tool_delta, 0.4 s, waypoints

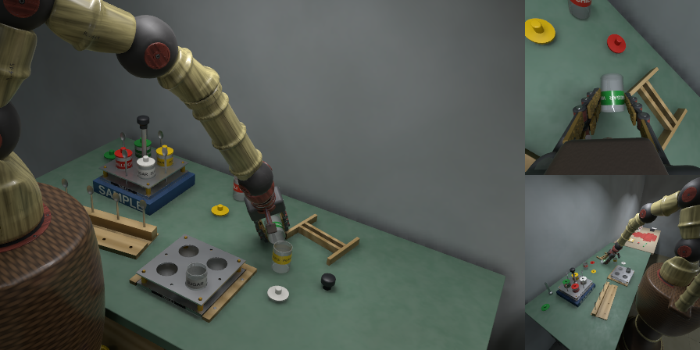R 101 858 1201, 24 84 48, 92 -35 16, 48. Base. Camera 896, 4 50 87, 100 -8 0

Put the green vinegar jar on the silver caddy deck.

R506510471501496497497 B500500500
